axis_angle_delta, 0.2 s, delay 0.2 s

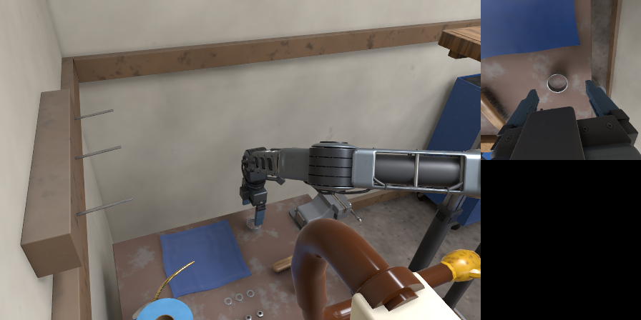R 682 -518 71, 1 -1 -100, 1 -100 1, 94. Camera 1061 258 928, -31 -74 -60, -93 37 3

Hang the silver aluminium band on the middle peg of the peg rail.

position: -0.2 0.7 -2.5; gripper: 8.9
